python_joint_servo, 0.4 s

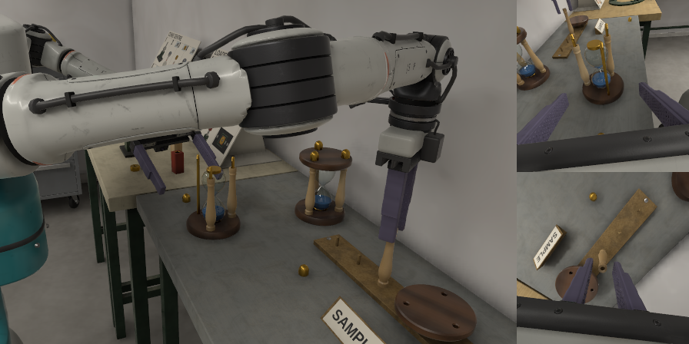R joints 106 38 -109 59 105 -89 86, 589 -343 119, 0 0 -100, 92 38 0, 36. L joints 87 59 -108 109 -36 33 -77, 438 64 74, 7 -86 -50, -100 -8 0, 128. Torso joints 373. Base. Camera 65 -721 453, 53 76 -38, 83 -56 4
right.servo_j([1.845, 0.664, -1.907, 1.022, 1.836, -1.545, 1.496])
right.gripper.move(0.036)
left.servo_j([1.521, 1.024, -1.877, 1.896, -0.625, 0.570, -1.338])
left.gripper.move(0.128)
torso.move(0.373)
base.move(0.000, 0.000, 0.000)

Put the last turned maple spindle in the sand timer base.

right.servo_j([1.831, 0.665, -1.906, 1.023, 1.832, -1.535, 1.499])
right.gripper.move(0.000)
